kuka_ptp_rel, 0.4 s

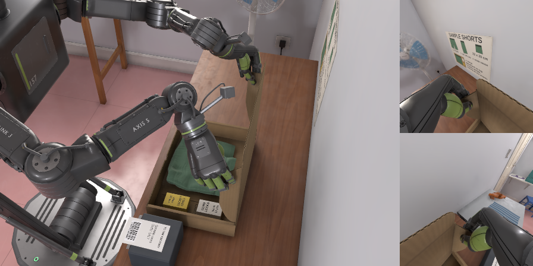R joints 86 26 -79 80 40 -96 122, 657 -181 264, 39 17 -91, 39 -92 0, 0, tips 15 40 124, 21 53 126, 3 54 125, -13 51 122, -28 49 109. L joints 76 23 -62 79 27 -103 113, 657 183 265, 39 -15 -91, -39 -92 -1, 0, tips 16 -40 124, 21 -54 126, 4 -54 126, -13 -52 121, -28 -50 110. Torso joints 412. Base. Camera 734 -757 1041, -17 66 -73, 97 25 0

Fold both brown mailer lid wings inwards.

R: PTP_REL {A1 0.09, A2 -3.07, A3 -0.04, A4 -1.85, A5 -0.64, A6 -4.05, A7 3.81}
R: GRIP(4.8)
R: SET_thumb({thumb_x -1.0, thumb_y -9.5, thumb_z 2.5})
R: SET_index({index_x 0.6, index_y 6.9, index_z 1.7})
R: SET_middle({middle_x -0.2, middle_y 4.9, middle_z 1.1})
R: SET_ring({ring_x -0.6, ring_y 5.0, ring_z 1.5})
R: SET_little({little_x -0.2, little_y 1.8, little_z 0.0})
L: PTP_REL {A1 0.34, A2 -2.94, A3 -0.48, A4 -1.83, A5 -1.67, A6 -3.84, A7 3.77}
L: GRIP(3.9)
L: SET_thumb({thumb_x -0.6, thumb_y 8.5, thumb_z 2.0})
L: SET_index({index_x 0.6, index_y -6.5, index_z 1.4})
L: SET_middle({middle_x -0.6, middle_y -6.1, middle_z 1.3})
L: SET_ring({ring_x -0.7, ring_y -4.1, ring_z 0.7})
L: SET_little({little_x -0.2, little_y -1.4, little_z 0.0})
